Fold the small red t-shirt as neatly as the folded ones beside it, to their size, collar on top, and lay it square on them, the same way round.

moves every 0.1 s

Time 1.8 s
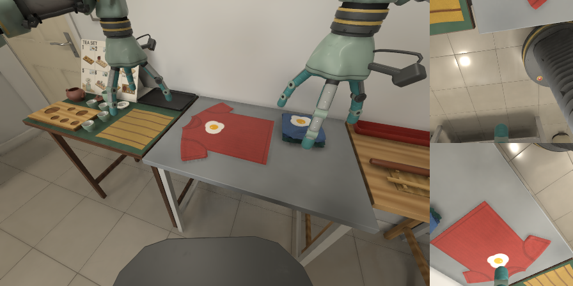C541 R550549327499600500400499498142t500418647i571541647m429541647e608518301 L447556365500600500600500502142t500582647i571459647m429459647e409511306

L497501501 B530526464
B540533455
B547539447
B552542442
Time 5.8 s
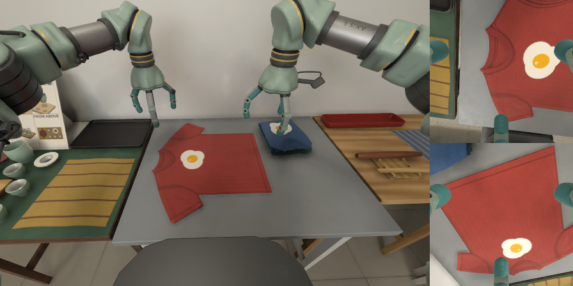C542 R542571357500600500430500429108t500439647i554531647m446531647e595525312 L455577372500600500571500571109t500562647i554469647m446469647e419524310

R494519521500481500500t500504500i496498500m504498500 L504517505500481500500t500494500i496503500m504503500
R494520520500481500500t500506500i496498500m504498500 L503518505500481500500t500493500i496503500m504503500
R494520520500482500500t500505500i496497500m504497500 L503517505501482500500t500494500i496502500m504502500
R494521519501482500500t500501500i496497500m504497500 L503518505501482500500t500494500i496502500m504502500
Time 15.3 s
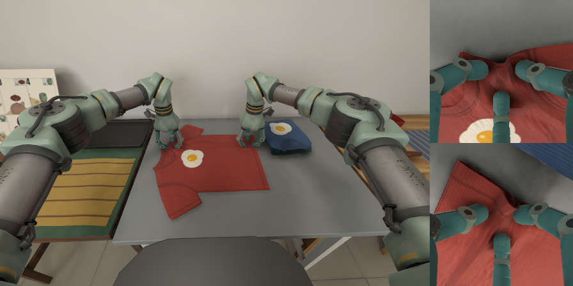C542 R537617383500600501504501400030t500476645i519512645m480512645e576552323 L459617379500600500496500600032t500525646i521488645m479488645e424552318

R500503498499500500500t500492502i510504503m491504503 Lt500506502m494496502
R501503498t500493502i509504503m492504503 Li506497502m494497502
R501503498t500500501i502500501m498500501 L500502498t500499500i500500501m500500501
R501503498t500508498i492495497m508495497 Lt500493498i492505498m507505498
Rt500516494i484490492m517490492 Lt500488496i485509494m514508494
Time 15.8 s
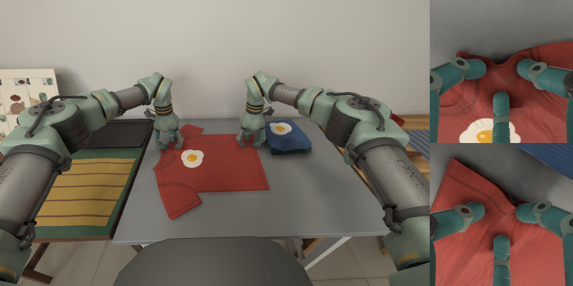C542 R537617383500600501504501400033t500474646i520512645m479512645e576552323 L459617379500600500496500600033t500525646i521487646m479488646e424552318

R500502498t500517493i481489490m519489490 Lt500487495i484509493m515509493
R500501498t500514494i483490491m517490491 Lt500488496i486508493m514508493
R500499498t500506498i492495497m507496497 L500500498t500494499i494504498m507504498
R500500498t500501501i499499502m502499501 Lt500500501i499500501m501500501
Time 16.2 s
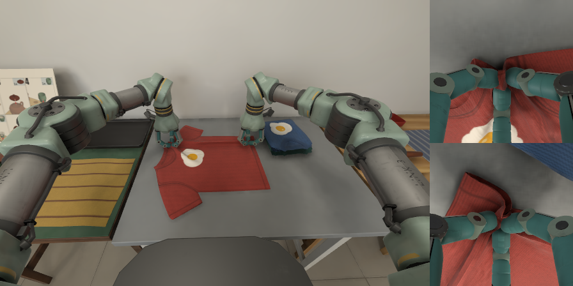C542 R537618382500600500504500400003t500488641i507504639m493504639e576552323 L459618378500600500496500600005t500512642i509495641m491496640e424552317

Rt500499502i502501503m499501503 L500500499t500502502i501499502m498498503
R500502499t500498502i503502503m497502503 L500501499t500502502i502498502m497498503
Rt500498502i504502503m497502503 L500502499t500503502i503498502m496497503
Rt500497503i504502503m496502503 Lt500503502i504498502
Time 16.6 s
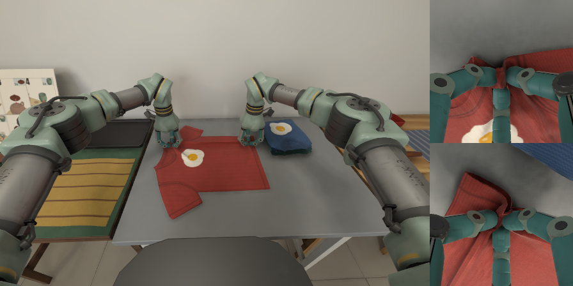C542 R537618382500600500504500400007t500487643i509505642m491505642e576552323 L459618379500600500496500600008t500513643i510494643m490494643e424552317

Ri504502503m496502503 Lt500504502i504498502m496498502
Ri504502502m496502502
Rt500494502i505503502m495503502 Lt500505503i504498503m495497503
Rt500493503i507504503m493504503 Lt500506503i506497503m494496503
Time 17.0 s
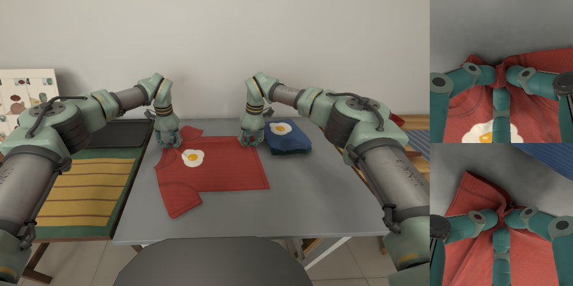C542 R537618382500600500504500400011t500486644i511507644m489507644e576552323 L459618379500600500496500600012t500515644i512493644m488493644e424553318

Rt500492503i507504503m493504503 Lt500507503m494496503
R500503498t500492503i508504503m492504503 L500503499t500507502i507497502m494496502
Rt500492503i508504503m492504503 L500503499t500507502i507497502m494496502
Rt500498501i502501501m498501501 L500502499t500501501i501500501m499499501
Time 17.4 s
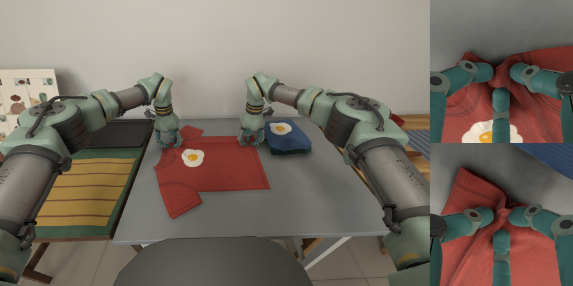C542 R537617383500600501504501400019t500482645i515509645m485509645e576552324 L459617379500600500496500600021t500519645i516491645m484491645e424552318

R501503499t500503500i496498499m504498499 Lt500496499i495503498m505503498
Rt500507498i491494496m509494496 Lt500491497i488507495m511507495
Rt500510496i488493494m512493494 Lt500488495i484509492m515509492
R500502498t500512495i485491491m515491491 Lt500487494i483510490m516510490
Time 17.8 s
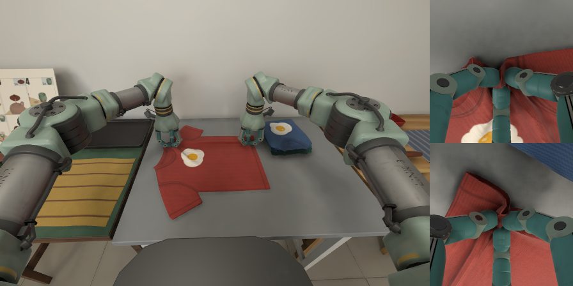C542 R537618382500600500504500400004t500488643i508505642m492505642e576552323 L459618379500600500496500600004t500511643i508496642m492495642e424552317

R500501497t500509496i489494494m511493494 Li487507493m512507493
R500501497t500507497i491495495m509495495 L500501498t500492497i490506494m510506495
Rt500505498i493496497m507496497 Lt500494497i491504495m508504496
R500502498t500504499i495497498m505497498 Lt500495498i493503497m507503497
Rt500502500i497498499m503498499 L500502498t500497499i495502498m504502498
R500503498t500501500i498499500m501499500 Lt500498500i497501499m503501499
Rt500500501i500500501m500500501 Lt500499500i498501500m501500500
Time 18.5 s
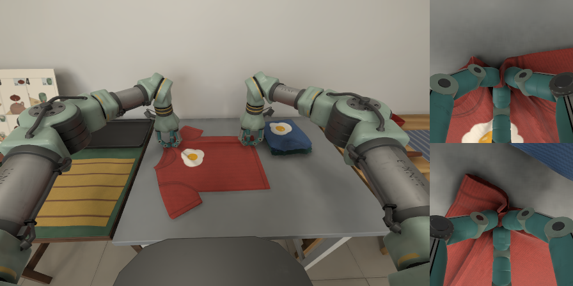C542 R537618382500600501504501400004t500488644i508505643m493505643e576552323 L459618379500600500496500600004t500511644i508496643m491495643e424552317

R500503498t500503499i496498498m503498498 Lt500496498i494503497m506503497
Rt500505498i493496496m506496496 Lt500492496i490506494m510505494
Rt500510495i488493492m512493492 Lt500487493i484509489m516509489
R500502498t500515492i482489487m518489487 Lt500482490i478512483m522512484
Rt500520487i475486480m524486480 Lt500479487i475514479m525514480
Rt500521486i474485478m525485478 Li474515478m525514479
R500503498t500522486 Lt500479486m526515479
Rm525484478
hold
R500502498
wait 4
R501499498 L500498498
R501495498 L500494498
R501490497 L500489498
